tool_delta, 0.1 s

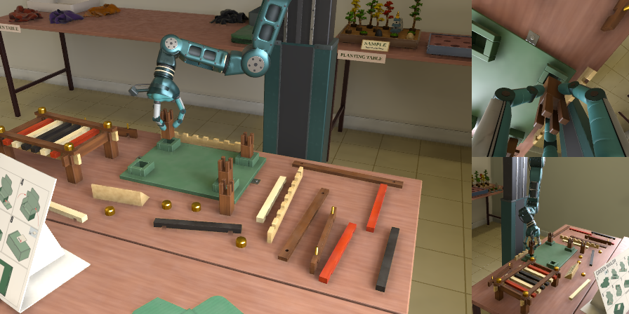R -225 623 1392, 1 100 2, 37 -2 93, 30, tips 0 -20 150, 21 12 151, -22 13 151. Base. Camera 1466, 0 47 88, 100 0 0

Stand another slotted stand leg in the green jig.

R500500505500500500485t500503498i487495495m513494494 B500500500
